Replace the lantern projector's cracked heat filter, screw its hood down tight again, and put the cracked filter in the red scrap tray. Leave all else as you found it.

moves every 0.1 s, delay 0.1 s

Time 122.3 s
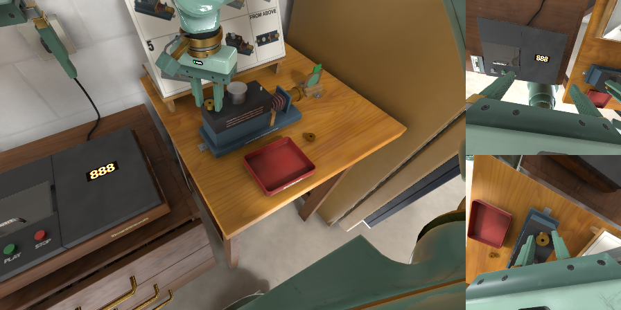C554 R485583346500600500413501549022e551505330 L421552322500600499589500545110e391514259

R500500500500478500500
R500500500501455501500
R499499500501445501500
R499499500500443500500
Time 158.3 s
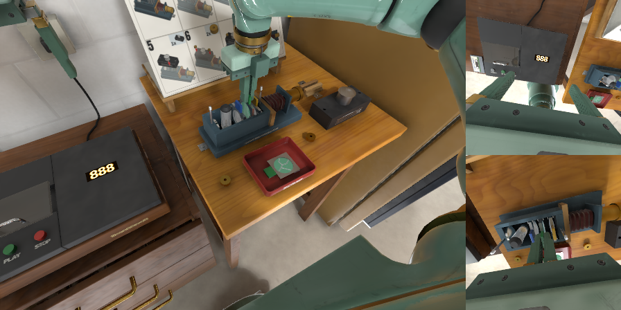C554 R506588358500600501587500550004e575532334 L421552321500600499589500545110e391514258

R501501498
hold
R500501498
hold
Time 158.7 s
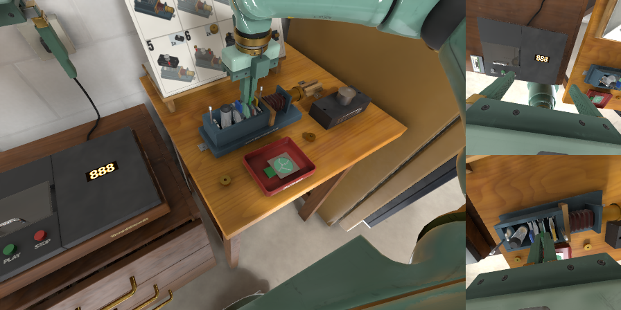C554 R506588358500600501587500550004e575532334 L421552321500600499589500545110e391514258

R501501498
R501501498
hold
R500501498
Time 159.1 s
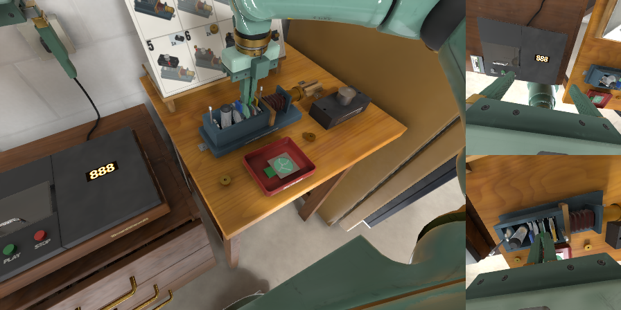C554 R507589358500600501587500550004e575532334 L421552321500600499589500545110e391514258

hold
R501501498
R501501498
hold
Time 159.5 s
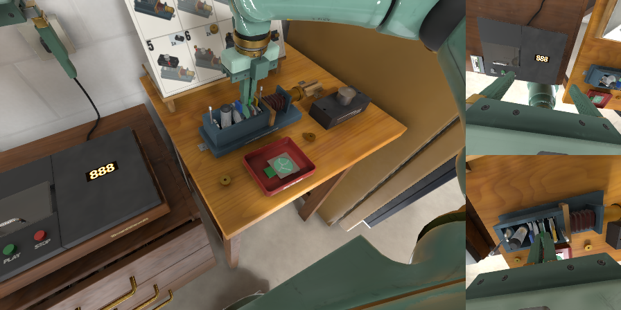C554 R506589358500600501587500550004e575532334 L421552321500600499589500545110e391514258

R501501498
hold
R501501498
R500501498
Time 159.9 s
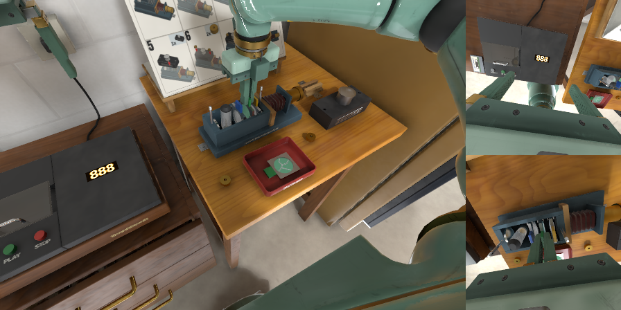C554 R507590358500600501587500550004e575533334 L421552321500600499589500545110e391514258

hold
R501501498
hold
hold
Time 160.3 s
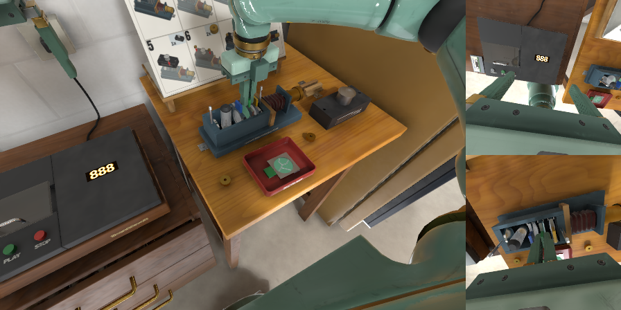C554 R507590358500600501587500550004e575533334 L421552321500600499589500545110e391514258

R500501498
hold
hold
R501500498
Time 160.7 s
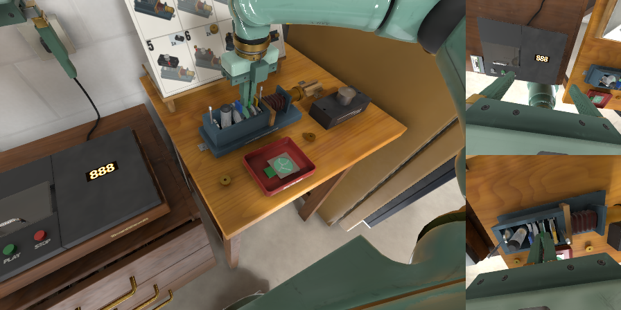C554 R506591358500600500587500550004e574533334 L421552321500600499589500545110e391514258

R501501498
hold
R501501498
hold
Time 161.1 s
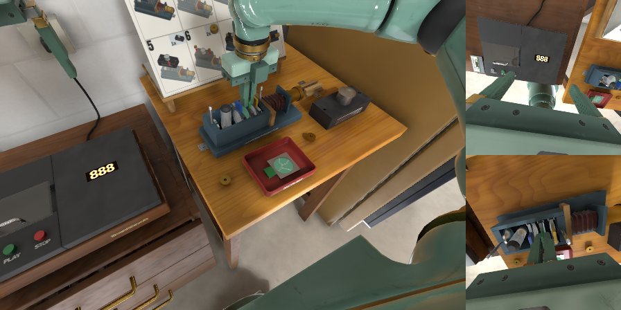C554 R506591358500600501587500550004e575533334 L421552321500600499589500545110e391514258

R501501498
hold
R501501498
R501501498
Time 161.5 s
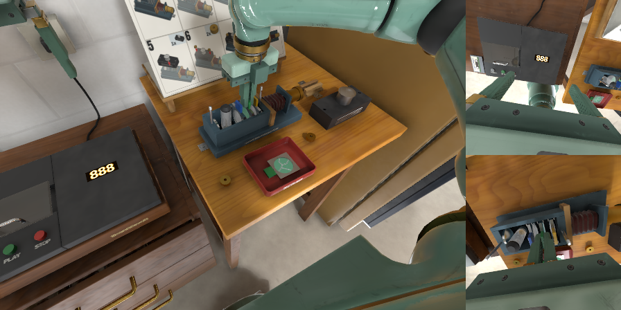C554 R506592358500600501587500550004e575534334 L421552321500600499589500545110e391514258

R501501498
R501501498
hold
R501501498
R501501498
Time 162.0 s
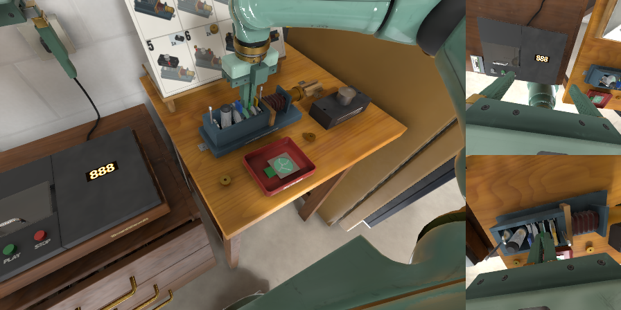C554 R506592358500600500587500550004e575534334 L421552321500600499589500545110e391514258

R501502498
hold
hold
R500502499
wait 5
R501501499
hold
R501502498
R500502498
R499502499
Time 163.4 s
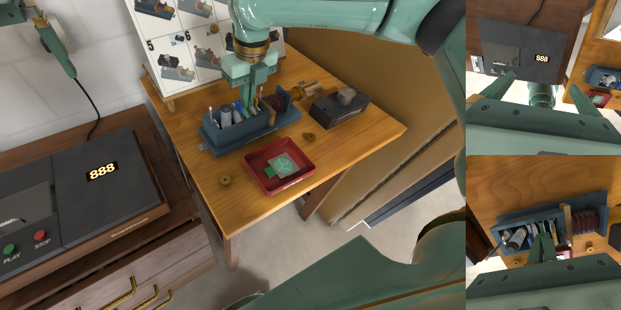C554 R506592358500600500587500550004e574534334 L421552321500600499589500545110e391514258

R500502499
R501501500
hold
R501502501
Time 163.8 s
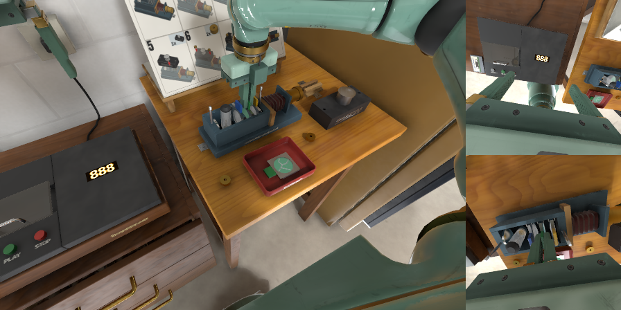C554 R506592358500600500587500550004e574534334 L421552321500600499589500545110e391514258

R502502501
R503502500
hold
R502502499
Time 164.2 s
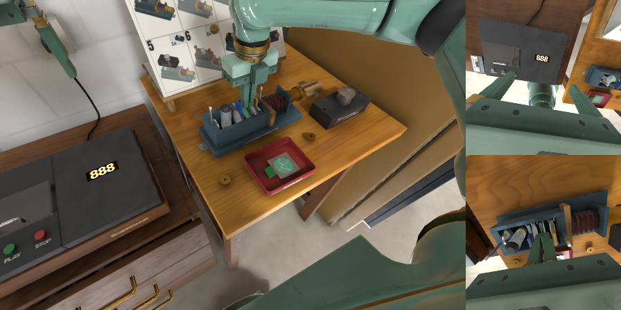C554 R507592358500600500587500550004e575534334 L421552321500600499589500545110e391514259

hold
R503502498
R503502497
R502502497
R501502497
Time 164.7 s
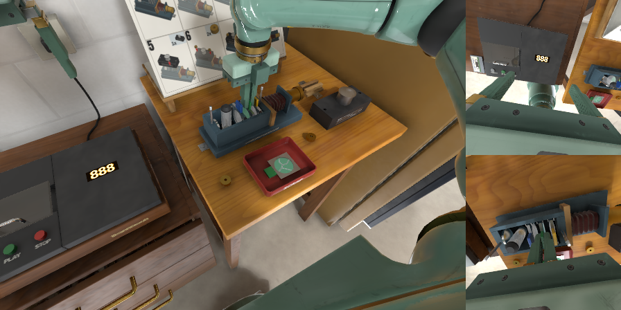C554 R507592358500600500587500550004e575534333 L421552321500600499589500545110e391514258

R500502498
R499502499
R499502500500499500500
R499502501
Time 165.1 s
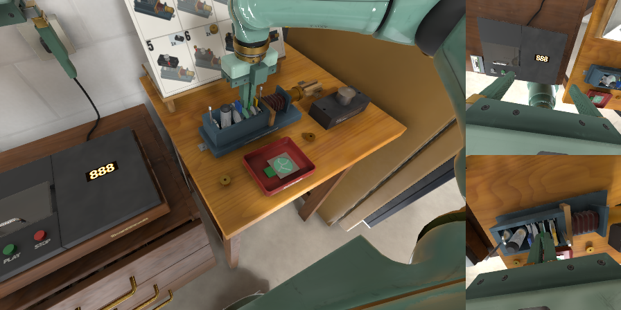C554 R506592358500600500586500550004e574534334 L421552321500600499589500545110e391514259

hold
R499501501
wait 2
R500502500
R499502500
R498501500
hold
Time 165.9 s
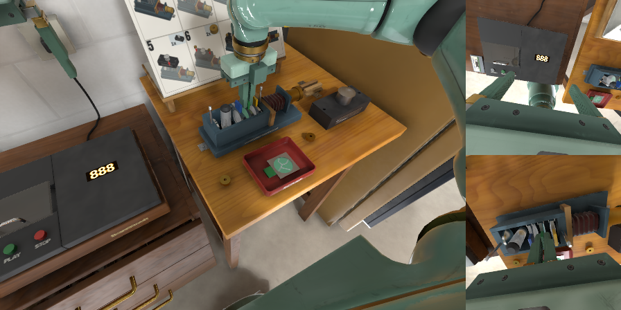C554 R506592358501600500586499550004e573534334 L421552321500600499589500545110e391514259

R497502501
R497501502
hold
R498501502
R499501501500500500500
R500500500
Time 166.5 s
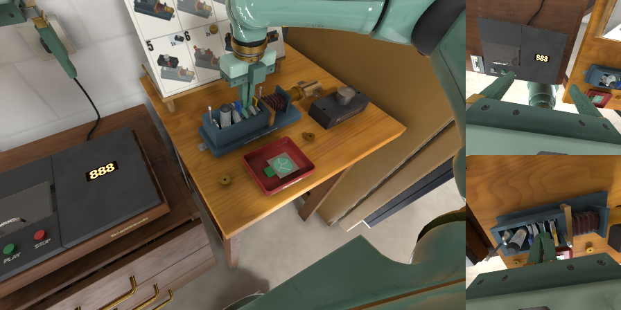C554 R506592359501600500586500550004e573534335 L421552321500600499589500545110e391514259

R501499499
R502498498500501500500
R502499498
R501500499
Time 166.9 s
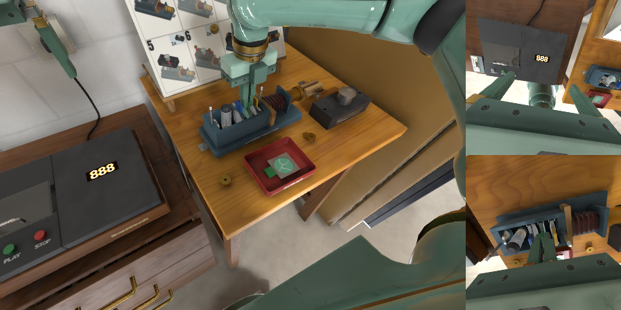C554 R506592358501600500587499549004e574534334 L421552321500600499589500545110e391514258

R501502499
R501503499
hold
R501503499
hold
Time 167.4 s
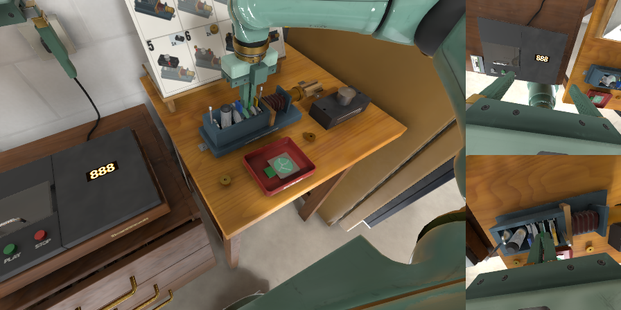C554 R506592358501600500587499549004e574534334 L421552321500600499589500545110e391514259

R501502499
R501502500
hold
R502502501
R503502501
R503502502
R504502502
R505502502
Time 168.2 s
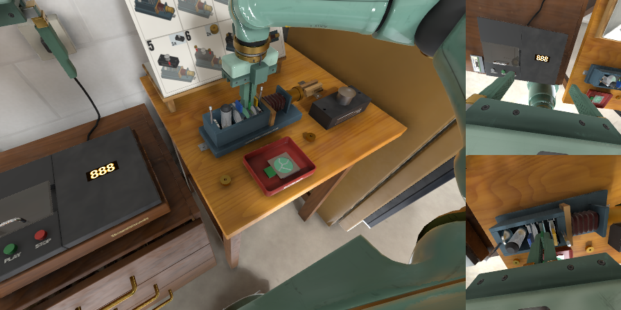C554 R507592359500600499587500550004e574534334 L421552321500600499589500545110e391514259

R506502503
hold
R504502501501500499500
R502501500
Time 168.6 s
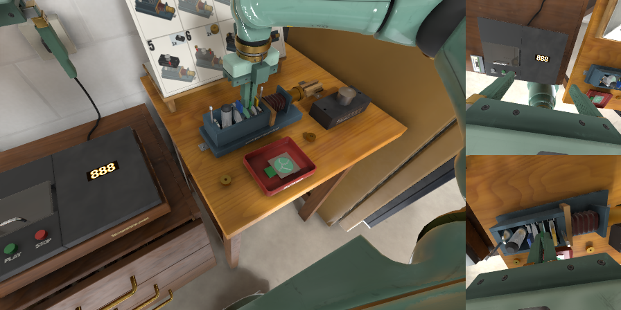C554 R507592359499600499587501550004e575535334 L421552321500600499589500545110e391514259

R501500500
R500499499500499499500
R499499499
R499501499
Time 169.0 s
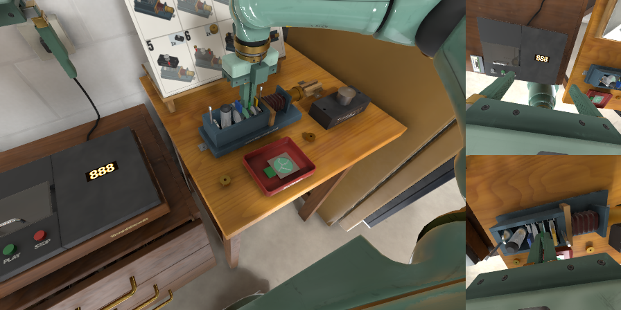C554 R506592358500600499586501550004e574534334 L421552321500600499589500545110e391514258

R499502499
hold
hold
hold
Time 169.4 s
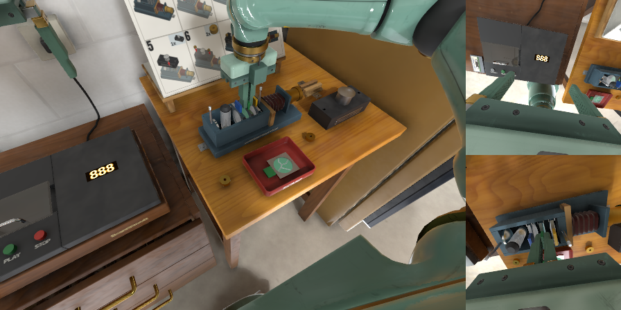C554 R506592358501600500586500550004e573534334 L421552321500600499589500545110e391514259

hold
R500502499
R501502499
R501502498
R501502497
R501502496
R502502495
